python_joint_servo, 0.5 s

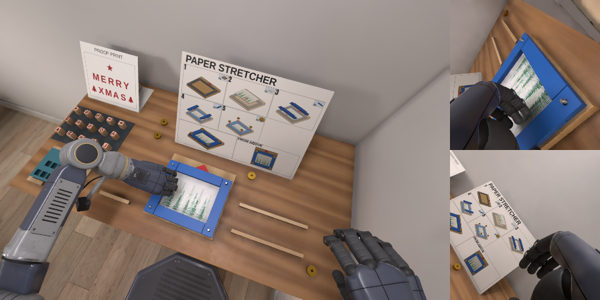R joints -32 -49 76 137 91 -57 -52, 327 -278 1102, 49 9 -87, 74 48 47, 41, tips 15 19 124, 20 75 125, 4 75 126, -12 74 121, -27 77 109. L joints 10 1 -4 93 40 -85 -104, 401 123 844, 29 -2 -96, 4 100 -1, 42, tips 15 -19 125, 21 -79 126, 4 -74 125, -13 -75 122, -28 -76 109. Torso joints 686. Base. Camera 261 -104 1470, 45 12 -88, 33 -94 4
right.servo_j([-0.558, -0.857, 1.327, 2.392, 1.594, -0.995, -0.902])
right.gripper.move(0.041)
right.move_thumb(0.015, 0.019, 0.124)
right.move_index(0.020, 0.075, 0.125)
right.move_middle(0.004, 0.075, 0.126)
right.move_ring(-0.012, 0.074, 0.121)
right.move_little(-0.027, 0.077, 0.109)
left.servo_j([0.169, 0.011, -0.063, 1.627, 0.691, -1.480, -1.820])
left.gripper.move(0.042)
left.move_thumb(0.015, -0.019, 0.125)
left.move_index(0.021, -0.079, 0.126)
left.move_middle(0.004, -0.074, 0.125)
left.move_ring(-0.013, -0.075, 0.122)
left.move_little(-0.028, -0.076, 0.109)
torso.move(0.686)
base.move(0.000, 0.000, 0.000)

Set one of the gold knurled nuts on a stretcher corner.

right.move_index(0.020, 0.074, 0.125)
left.servo_j([0.166, 0.043, -0.063, 1.758, 0.686, -1.598, -1.719])
left.gripper.move(0.040)
left.move_thumb(0.015, -0.020, 0.125)
left.move_index(0.021, -0.075, 0.126)
left.move_little(-0.028, -0.077, 0.109)
